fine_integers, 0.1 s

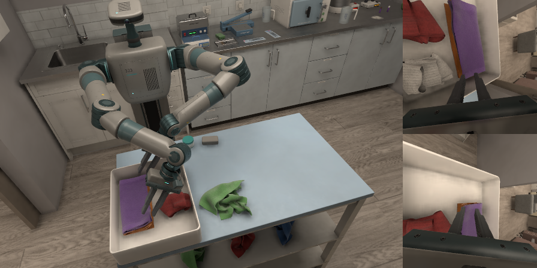R 787 -77 932, 19 -58 -79, -14 -81 56, 29. L 576 -77 929, 0 -59 -81, -1 -81 59, 27. Base. Camera 1363 34 1761, -74 15 -66, 26 96 -7
78687,-7688,93191,25090,-992,2934,2912,57560,-7656,92867,25165,-57,53,2696,0,0,0

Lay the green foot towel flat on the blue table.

78646,-7401,95995,26966,-699,2622,2886,57549,-7450,95992,27046,-65,38,2996,-1,5,-3
